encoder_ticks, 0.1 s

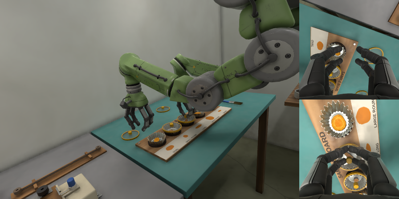R joints -31 -8 43 77 110 155 -24, 416 -13 61, -2 -9 -100, -98 22 0, 0, tips 18 -8 144, 18 6 143, -18 14 146, -18 -14 146. L joints 9 -21 69 65 121 147 -50, 461 256 101, 0 0 -100, 95 30 0, 34, tips 19 25 146, 18 -25 146, -18 -25 147, -18 25 147. Torso joints 708. Base. Camera -82 623 413, 74 -60 -30, -66 -74 -15
1693,1951,2542,2925,3296,3813,1776,0,18,-8,144,18,6,143,-18,14,146,-18,-14,146,2147,1806,2827,2791,3421,3718,1475,34,19,25,146,18,-25,146,-18,-25,147,-18,25,147,708,0,0,2048

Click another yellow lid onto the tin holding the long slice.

1692,1966,2501,2939,3324,3782,1804,0,18,-7,143,18,4,142,-18,3,141,-18,-3,141,2146,1810,2823,2789,3422,3716,1477,34,19,25,146,18,-25,146,-18,-25,147,-18,25,147,708,0,0,2048
